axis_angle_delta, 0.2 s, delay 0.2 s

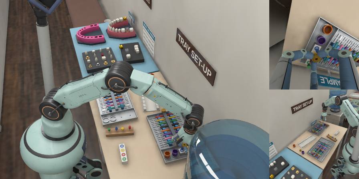R 550 -202 79, -4 9 -100, -3 100 9, 18, tips 0 -11 132, 17 9 132, -19 10 132. Base. Camera 212 -934 1168, 10 73 -67, 99 -16 -2

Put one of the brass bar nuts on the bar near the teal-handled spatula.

position: -6.4 7.7 2.6; rotation: 0.16 0.02 0.99 4.6; gripper: 0.3; thumb: 0.0 0.4 -0.3; index: -0.9 -0.4 -0.5; middle: 1.0 -0.4 -0.6
base: 0.0 0.0 0.0
